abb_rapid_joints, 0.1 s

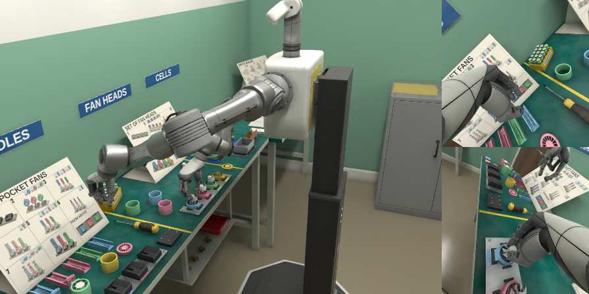R joints 54 11 -92 108 18 -65 63, 391 206 66, -3 1 -100, 56 83 -1, 10, tips 16 36 134, 26 62 135, 6 63 134, -11 47 60. L joints 30 91 -58 111 62 -27 30, 570 501 170, 0 0 -100, -97 26 0, 22, tips 15 -32 134, 26 -69 135, 7 -70 135, -11 -44 71. Torso joints 820. Base. Camera -268 1404 863, 37 -84 -40, -92 -39 -4
T_ROB_R: MoveAbsJ [53.7,10.9,-92.4,107.8,18.3,-65.1,63.3], vmax, fine, tool0;
T_ROB_R: g_MoveTo 10.0;
T_ROB_R: Set_thumb [16.2,36.1,134.1];
T_ROB_R: Set_index [25.8,61.8,135.2];
T_ROB_R: Set_middle [6.2,62.8,134.2];
T_ROB_R: Set_ring [-10.6,47.1,59.9];
T_ROB_L: MoveAbsJ [30.3,90.8,-57.9,110.6,61.8,-27.2,30.3], vmax, fine, tool0;
T_ROB_L: g_MoveTo 21.6;
T_ROB_L: Set_thumb [15.5,-31.7,133.9];
T_ROB_L: Set_index [25.9,-69.4,135.4];
T_ROB_L: Set_middle [6.8,-69.7,134.8];
T_ROB_L: Set_ring [-10.7,-43.9,71.0];
Set_torso [820.2];
Set_base [0.0,0.0,0.0];

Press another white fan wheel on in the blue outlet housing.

T_ROB_R: MoveAbsJ [53.1,10.8,-93.0,106.6,17.9,-64.4,63.2], vmax, fine, tool0;
T_ROB_R: g_MoveTo 0.0;
T_ROB_R: Set_thumb [16.3,46.0,132.2];
T_ROB_R: Set_index [25.3,59.1,134.6];
T_ROB_R: Set_middle [6.9,60.0,133.5];
T_ROB_R: Set_ring [-10.6,46.5,60.3];
T_ROB_L: MoveAbsJ [30.5,90.7,-58.0,110.4,62.2,-27.3,30.0], vmax, fine, tool0;
T_ROB_L: g_MoveTo 21.8;
T_ROB_L: Set_thumb [15.3,-31.8,133.9];
T_ROB_L: Set_index [25.9,-69.6,135.4];
T_ROB_L: Set_middle [6.8,-69.2,134.8];
T_ROB_L: Set_ring [-10.8,-44.0,70.7];
Set_torso [819.2];
Set_base [0.0,0.1,0.0];
